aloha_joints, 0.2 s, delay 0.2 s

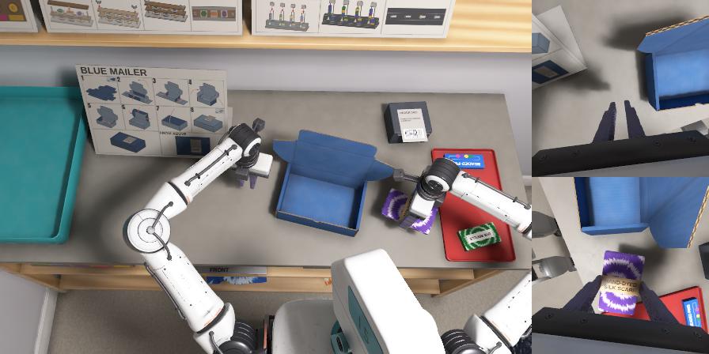R joints 118 46 -110 107 108 -85 -8, 434 -209 906, 0 -1 -100, 91 -41 0, 84. L joints 125 41 -123 92 116 -82 29, 492 246 921, 0 0 -100, -21 -98 0, 20. Torso joints 258. Base. Camera 8 183 2127, 39 1 -92, 4 -100 1
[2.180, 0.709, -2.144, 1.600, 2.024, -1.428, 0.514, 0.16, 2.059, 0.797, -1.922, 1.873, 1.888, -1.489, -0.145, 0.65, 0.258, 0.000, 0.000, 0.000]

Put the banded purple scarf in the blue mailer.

[2.179, 0.709, -2.144, 1.601, 2.023, -1.426, 0.515, 0.16, 2.061, 0.722, -1.891, 1.919, 1.916, -1.472, -0.242, 0.58, 0.259, 0.000, 0.000, 0.000]
